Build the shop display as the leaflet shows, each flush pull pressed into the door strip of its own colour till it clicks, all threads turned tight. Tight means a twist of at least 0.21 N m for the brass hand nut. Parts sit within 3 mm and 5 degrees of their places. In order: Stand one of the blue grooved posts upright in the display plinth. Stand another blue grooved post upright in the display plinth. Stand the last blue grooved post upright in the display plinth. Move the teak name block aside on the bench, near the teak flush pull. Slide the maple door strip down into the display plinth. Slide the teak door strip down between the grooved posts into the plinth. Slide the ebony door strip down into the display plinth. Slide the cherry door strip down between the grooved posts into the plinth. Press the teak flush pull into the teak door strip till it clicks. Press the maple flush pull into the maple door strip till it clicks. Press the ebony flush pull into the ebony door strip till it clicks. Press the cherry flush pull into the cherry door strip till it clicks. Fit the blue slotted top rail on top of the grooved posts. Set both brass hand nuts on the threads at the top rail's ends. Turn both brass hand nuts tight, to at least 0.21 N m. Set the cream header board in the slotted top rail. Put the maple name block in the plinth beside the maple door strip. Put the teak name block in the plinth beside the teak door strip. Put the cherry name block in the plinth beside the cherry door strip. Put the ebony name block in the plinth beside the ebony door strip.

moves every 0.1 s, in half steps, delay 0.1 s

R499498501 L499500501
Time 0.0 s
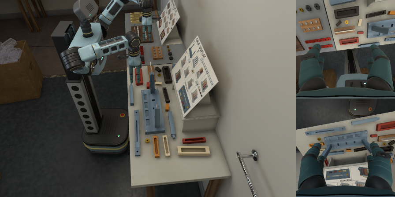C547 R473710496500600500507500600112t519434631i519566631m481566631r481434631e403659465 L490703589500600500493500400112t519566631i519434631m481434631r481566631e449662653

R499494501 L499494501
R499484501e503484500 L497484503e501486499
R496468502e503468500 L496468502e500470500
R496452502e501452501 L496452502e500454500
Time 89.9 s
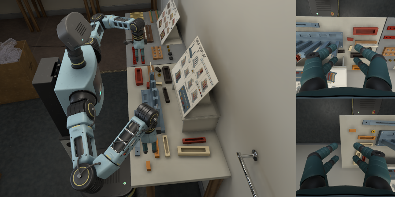C547 R490717381500600500491500600036t519474631i519526631m481526631r481474631e437689333 L476717546500600501492499600040t519528631i519472631m481471631r481529631e413677585

hold
R514514511506500497500t500497500i500503500m500503500r500497500e503494500
R533532521514502494500t500485500i500514500m500514500r500485500e504498501
R559556534520504491500t500484500i500516500m500516500r500484500e524530512
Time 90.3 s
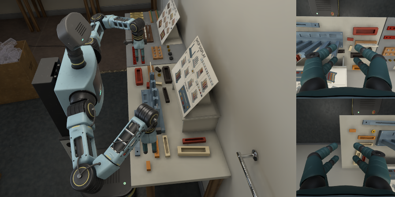C547 R491718382501600502491498600038t519473631i519527631m481527631r481473631e437688333 L476717546500600501492499600040t519528631i519472631m481471631r481529631e413677585

R579572545524506492500i500513500e543570527
R597586554523506494500m500507500e563596547
R605592559517506497500
R605596561510506498500
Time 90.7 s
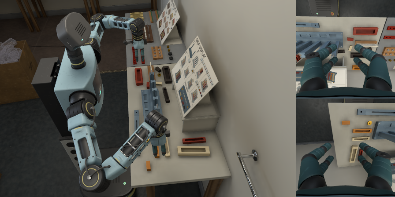C547 R505731390504599515494485599067t519458631i519541631m481541631r481459631e447702340 L477717546500600501492499600040t519528631i519472631m481471631r481529631e413677585

R603598563503506503500
R603598563497508503500
R605598561492506506500
R605598561487506505500
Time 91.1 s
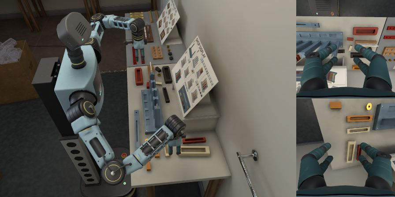C547 R523748401501599517498483599068t519458631i519542631m481542631r481458631e461713355 L477717546500600501492499600040t519528631i519472631m481471631r481529631e413677585

R603598560483504503500
R599592559480504500500
R593584553480504498500
R576568542481504493500
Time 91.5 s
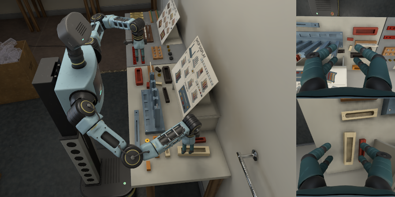C547 R541765411496600508501492600068t519458631i519542631m481542631r481458631e475714377 L477717546500600501492499600040t519528631i519472631m481471631r481529631e413677585

R556552531486504492500
R533530518
R514512508494502494500
R503502500
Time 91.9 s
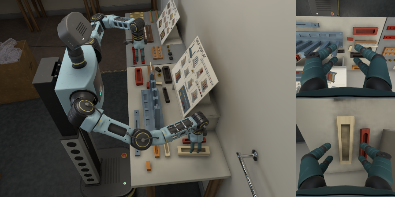C547 R551774416499600500503500600068t519458631i519542631m481542631r481458631e480711388 L477717546500600501492499600040t519528631i519472631m481471631r481529631e413677585

hold
hold
hold
hold
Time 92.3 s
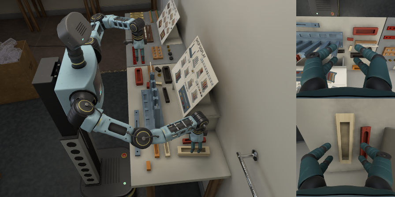C547 R551774416500600499503501600068t519458631i519542631m481542631r481458631e480711388 L477717546500600501492499600040t519528631i519472631m481471631r481529631e413677585

hold
hold
R497498497
hold
hold
R499498499
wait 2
R483500498
R472506498503500500500
R470522496
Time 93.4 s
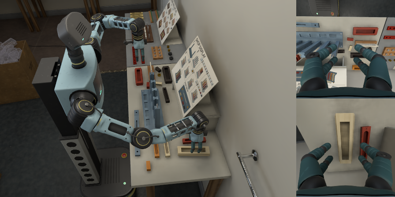C547 R550774416500600499503501600068t519458631i519542631m481542631r481458631e479713386 L477717546500600501492499600040t519528631i519472631m481471631r481529631e413677585

R482536496
R491548497
R499550499
R497552500
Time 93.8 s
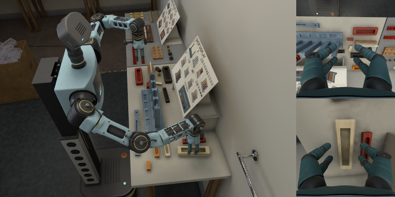C547 R547780416500600501504499600068t519458631i519542631m481542631r481458631e477715387 L476717546500600501492499600040t519528631i519472631m481471631r481529631e413677585

R499548499
R496540499
R497528497
R497516497
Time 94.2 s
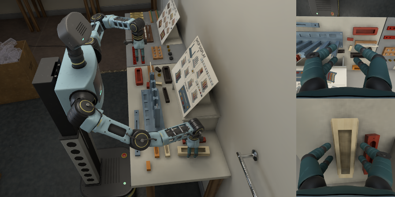C547 R547788416499600501503499600068t519458631i519542631m481542631r481458631e477716390 L477717546500600501492499600040t519528631i519472631m481471631r481529631e413677585

hold
hold
Rt500506500i500494500m500494500r500506500
Rt500503500i500496500m500495500r500505500
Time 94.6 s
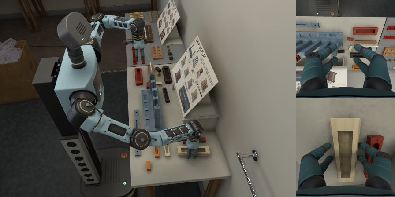C547 R548790416500600501503499600068t519458631i519542631m481542631r481458631e477716390 L477717546500600501492499600040t519528631i519472631m481471631r481529631e413677585

Rt500511499i500482498m500482498r500518498
Rt500505500i500495500m500495500r500505500
Rt500505500i500495500m500500501r500500501
Rt500508499i500488498m500488498r500513498
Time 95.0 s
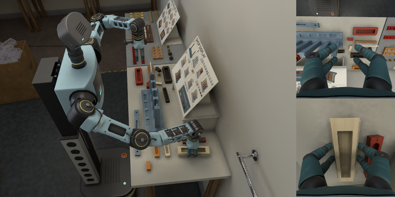C547 R548790416500600501503499600054t519465631i519535631m481535631r481465631e477716390 L476717546500600501492499600040t519528631i519472631m481471631r481529631e413677585

Rt500518496i500472493m500471493r500529493
Rt500527492i500459484m500458484r500542484
hold
Rr500540485
Rt500525493
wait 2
R497478500
R497456500
R499432499
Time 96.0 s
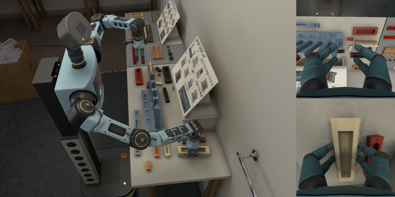C547 R548788416500600501503499600051t519467630i519534631m481534631r481467631e477716389 L477717546500600501492499600040t519528631i519472631m481471631r481529631e413677585

R497416497499498499500
R497396500493492487500
R493378504484486473500
R490362510474480455500
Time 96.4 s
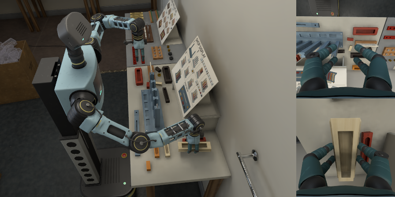C547 R548773416504600498501502600051t519467630i519534631m481534631r481467631e476715381 L477717546500600501492499600040t519528631i519472631m481471631r481529631e413677585

R488354516466476440500
R483352520460472429500
R481354526459468422500
R477360533454462420500
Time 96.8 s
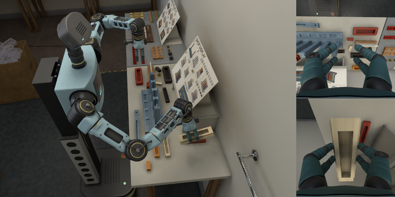C547 R546745419546586480490527596051t519467630i519534631m481534631r481467631e474712371 L476717546500600501492499600040t519528631i519472631m481471631r481529631e413677585

R475368537453458425500
R475388540451456436500
R477412539451458450500
R481438532455466466500
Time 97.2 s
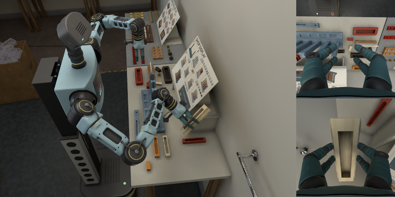C547 R543725426581554477484558580051t519467630i519534631m481534631r481467631e474707367 L476717546500600501492499600040t519528631i519472631m481471631r481529631e413677585

R488458524464474477500
R492476514477484486500
R494488506
hold
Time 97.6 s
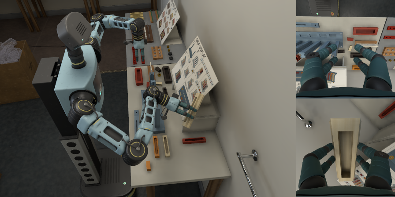C547 R542719429588542479482572568051t519467630i519534631m481534631r481467631e475705367 L477717546500600501492499600040t519528631i519472631m481471631r481529631e413677585

hold
hold
B499503500
B495510500
B489522500
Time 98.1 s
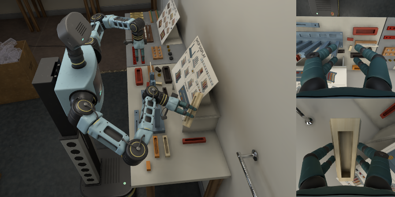C547 R541719430589542479482572567051t519467630i519534631m481534631r481467631e474705368 L476717547500600501492499600040t519528631i519472631m481471631r481529631e412677587

B482533500
B477543501
B473551501
B471557501
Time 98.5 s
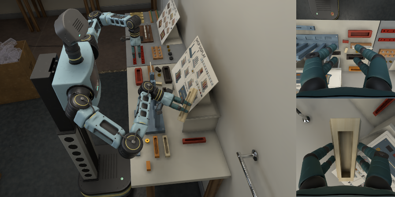C547 R533719443589541480482572567051t519467630i519534631m481534631r481467631e464705384 L467717560500600501491499600040t519528631i519472631m481471631r481529631e401677603

B470559500
B470559500
B471557500
B473552501
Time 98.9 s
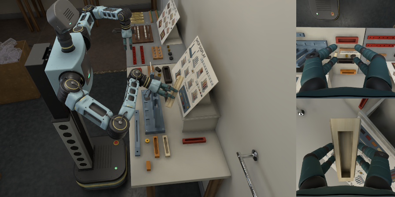C547 R516719470589541479482572567051t519467630i519534631m481534631r481467631e450705407 L451717587500600500491500600040t519528631i519472631m481471631r481529631e387677626

B477544501
B482535501
B488524500
B494512500
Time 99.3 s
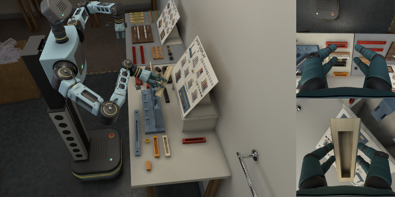C547 R507718485589541480482572567051t519467630i519534631m481534631r481467631e441705422 L442717601500600500491500600040t519528631i519472631m481471631r481529631e378677640

hold
hold
hold
hold
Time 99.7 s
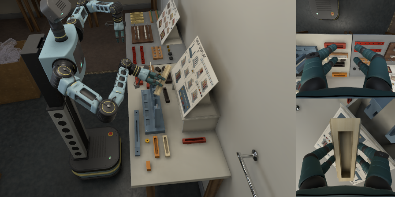C547 R507719485589542480482572567051t519467630i519534631m481534631r481467631e440705423 L442717601500600501491499600040t519528631i519472631m481471631r481529631e378677641

hold
hold
hold
hold
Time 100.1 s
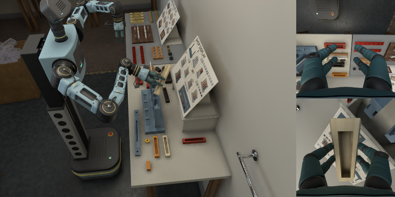C547 R507719486589541480482572567051t519467630i519534631m481534631r481467631e440705423 L441717602500600500491500600040t519528631i519472631m481471631r481529631e377677641

hold
hold
hold
R495494509484492499500 L508494489500512500500t500501501i500499500
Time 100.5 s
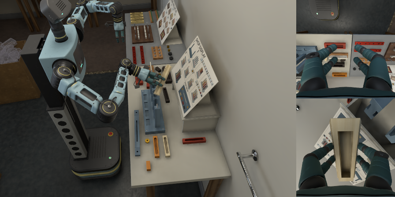C547 R507719486589541480482572567051t519467630i519534631m481534631r481467631e440705423 L441717602500600501491499600040t519528631i519472631m481471631r481529631e377677641

R492490520466484498500 L522488474500526503500
R491484536440472496500 L541480454499546504500
R488480547421466493500 L558474439497562506500
R486478553405462492500 L576466423497576506500
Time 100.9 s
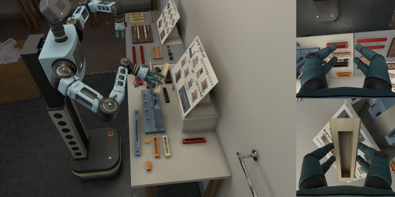C547 R506716491592533481476588540051t519467630i519534631m481534631r481467631e443702426 L447715596497600500514500599042t519529632i519471631m481471631r481529631e388675640

R483476556397462489500 L586462410497586506500
R481476554394464487500 L593458403497588503500e639474436
R481474554391468484500 L594458399497588500500e626470427
R481476551389472483500 L597458399496586499500
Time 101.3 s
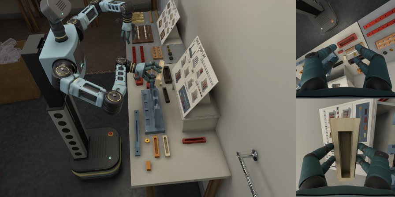C547 R504713500597518485480596483051t519467630i519534631m481534631r481467631e449695433 L461709583494600500555503583042t519529632i519471631m481471631r481529631e412671631

R481476551389476483500 L597460399496584496500
R480480553389478483500e524438550 L594460399496582496500e593468400
R477484556391480484500 L591462402496576493500e577458396
R471496556401482491500 L583464411497568492500
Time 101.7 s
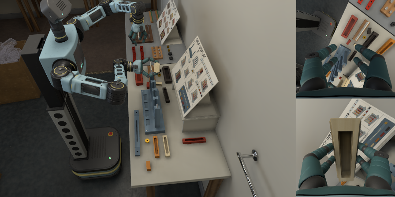C547 R501709509600499494496565424051t519467630i519534631m481534631r481467631e453685441 L478702566494600501589505546042t519529632i519471631m481471631r481529631e429665614

R469508556414484498500 L572468422497558489500
R468516547434486506500 L557476438497544489500
R474518539452488507500 L541482454498532490500
R482512524472492506500 L523490473498518493500
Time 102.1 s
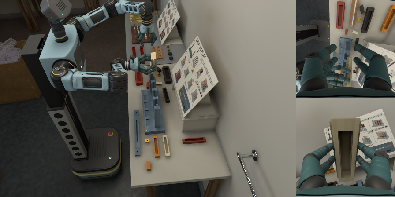C547 R496710519600497505505521402051t519467630i519534631m481534631r481467631e454679449 L491697553498600500599502514042t519529632i519471631m481471631r481529631e436662600

hold
hold
L499498501
hold
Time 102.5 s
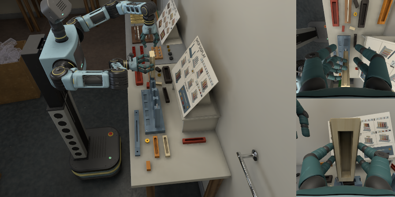C547 R494712521600500508508512401051t519467630i519534631m481534631r481467631e454678450 L493697551500600500600500509042t519529632i519471631m481471631r481529631e437662598

hold
Rt500524494m500459483
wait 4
L497498497
hold
hold
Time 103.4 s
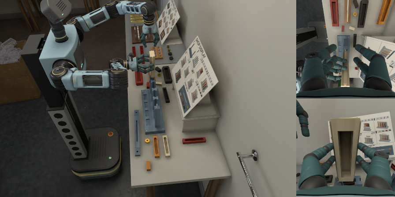C547 R495712521600500508508513401051t519466630i519534631m481534631r481466631e454678450 L494696551500600500600500509042t519529632i519471631m481471631r481529631e437662598

hold
R496504499 Le501494501
R496512499
R496518499
R497522497
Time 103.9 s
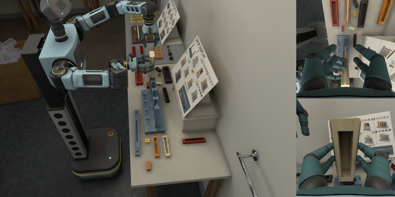C547 R494713521600500508508513401051t519466630i519534631m481534631r481466631e454678451 L494696551500600500600500509042t519529632i519471631m481471631r481529631e437661599

R498520496499502501500
R498514496
R497508494 L496498499
R497506492499500499500
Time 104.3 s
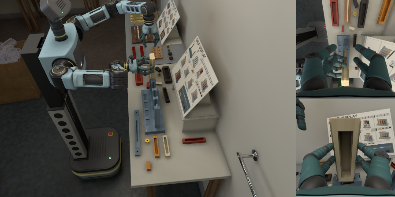C547 R494716521600500507507512401051t519466630i519534631m481534631r481466631e454680451 L494696551500600500600500509042t519529632i519471631m481471631r481529631e437661599

R498506496496500499500
R497510503493500499500
R496510510489500500500
R496512513487500499500
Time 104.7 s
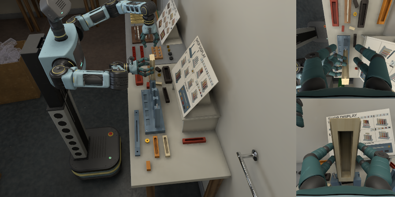C547 R494718520600500507507509401051t519466630i519534631m481534631r481466631e454681452 L493696551500600500600500509042t519529632i519471631m481471631r481529631e437661599

R496510516487500499500
R497510514487500499500
R497512509
R497514503494498500500
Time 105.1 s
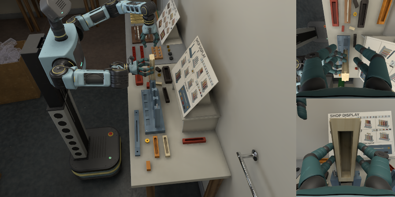C547 R494720523600500507507501400051t519466630i519534631m481534631r481466631e454681456 L493696551500600500600500509042t519529632i519471631m481471631r481529631e437661599

R497510500
hold
hold
hold
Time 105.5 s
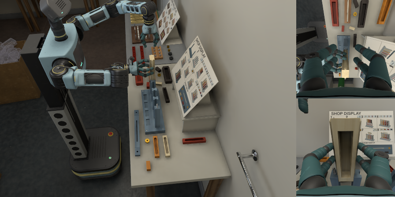C547 R494722523600500508508500400051t519466630i519534631m481534631r481466631e454682456 L493696551500600500600500509042t519529632i519471631m481471631r481529631e437661599

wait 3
L498500490
L500504480
L499508460
L502514443
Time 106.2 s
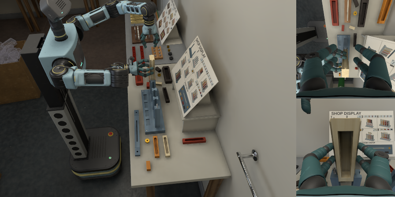C547 R494722524600500508508500400051t519466630i519534631m481534631r481466631e454682456 L494697548500600500600500509042t519529632i519471631m481471631r481529631e438661597

L503516428500502500500
L505518419
L504518418
L504518424
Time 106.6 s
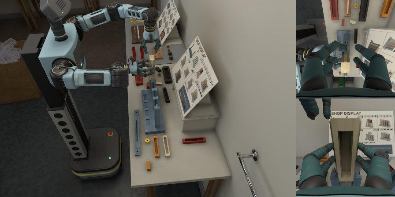C547 R494722523600500508508500400051t519466630i519534631m481534631r481466631e454682456 L495700535499600500600501508042t519529632i519471631m481471631r481529631e441662587

L501516435
L499512449e506500453
L499508463e502498466
L498506476
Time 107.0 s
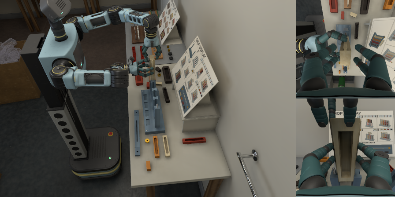C547 R494722523600500508508500400051t519466630i519534631m481534631r481466631e454682456 L496703525500600500600500508042t519529632i519471631m481471631r481529631e442662578

L498502487
hold
hold
Lt500493500i500506500m500506500r500495501
Lt500497499i500504499m500504499r500497500
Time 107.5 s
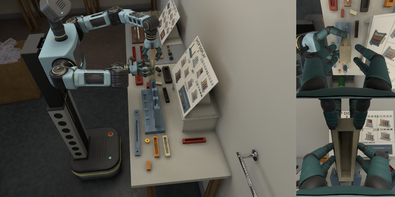C547 R494722523600500508508500400051t519466630i519534631m481534631r481466631e454682456 L496703524500600500600500508042t519529632i519471631m481471631r481529631e442662577

Lt500489497i500516496m500516496r500485497
Lt500494500i500505500m500505500r500494500
Lt500496500i500504500m500504500
Lt500500501m500501500r500498500
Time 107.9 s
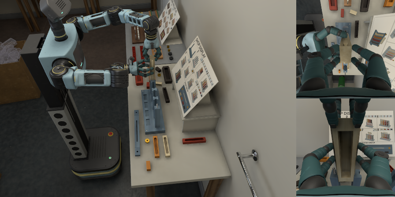C547 R494722523600500508508500400051t519466630i519534631m481534631r481466631e454682456 L496703524500600500600500508026t519521631i519479630m481479630r481521631e442662577

Lt500492496i500516494m500516494r500484494
Lt500483493i500528487m500528487r500472487
Lt500480491i500533483m500533483r500467483
Li500531484m500531484
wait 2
Rt500512498i500478495m500478495r500521495
Rt500501500i500501500m500501500r500501500
Rt500498500i500502500m500502500r500498500
Rt500496500i500504500m500504500r500496500
Rt500492500i500507500m500507500r500492500
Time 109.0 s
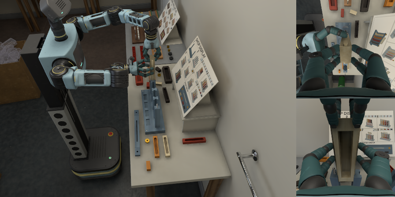C547 R494722523600500508508500400056t519464630i519536631m481536631r481464631e454682456 L496703524500600500600500508022t519519630i519481630m481481630r481519630e442662577

Rt500492500i500507500m500507500r500492500
Rt500495500i500505500m500505500r500495500
Rt500499500i500502500m500502500
hold
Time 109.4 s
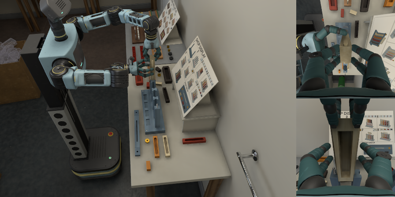C547 R494722523600500508508500400069t519457631i519542631m481542631r481457631e454682456 L496703524500600500600500508022t519519630i519481630m481481630r481519630e442662577

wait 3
R484500499 L497502500
R459500497 L497506500
R438500496 L496514499
R426498496 L496518499
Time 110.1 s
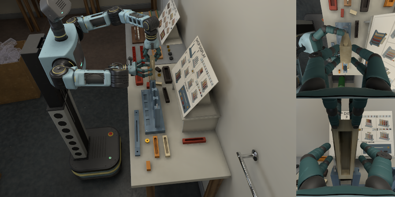C547 R489722523600500508508500400069t519457631i519542631m481542631r481457631e454682456 L496704524500600500600500508022t519519630i519481630m481481630r481519630e443663577

R428498497e496524516 L496522499
R428502500501500501500e485590475 L497524500
R435506496513494510500e476612444 L497540500
R442514489529488522500e474594428 L497558500
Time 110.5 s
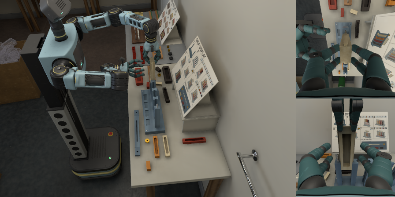C547 R477722523600503509509502400069t519457631i519542631m481542631r481457631e453693454 L496709524500600500600500508022t519519630i519481630m481481630r481519630e443665578

R450522480546490541500e476558424 L496574499
R460534475558496561500 L497580500
R470540465561516575500 L497584500
R479540455557534582500 L497584503
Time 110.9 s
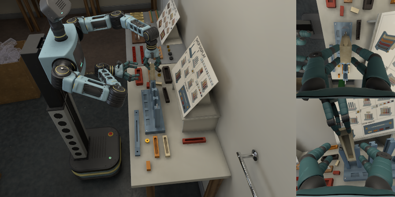C547 R470728519594530516505534406069t519457631i519542631m481543631r481457631e448703441 L496723523500600500600500508022t519519630i519481630m481481630r481519630e444672579

R485534441550554581500 L497584500
R489530431543566580500 L497582500e501534499
R488524422538578573500e470540479 L497572500
R491518417537586566500e487504473 L496554502
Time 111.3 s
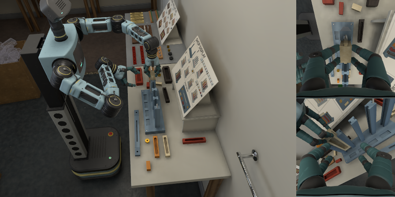C547 R467735507572569500453549426069t519457631i519543631m481543631r481457631e442711434 L496738523500600500600500508022t519519630i519481630m481481630r481519630e444678579

R491510408535592556500e498468459 L496534502
R492504404534598549500e499456443 L496522502
R491500397535602542500e486456428 L497512500
R491498394535604536500e474446414
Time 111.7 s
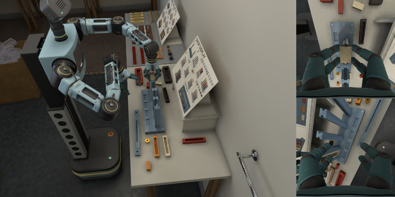C547 R465737491542590485410538476069t519457631i519543631m481543631r481457631e440706425 L496743523500600500600500508022t519519629i519481630m481481630r481519630e444680579

R489496390533606529500e462430400
R489494387532608525500e450418396
R488494386530610521500e431428398
R486492381529612516500
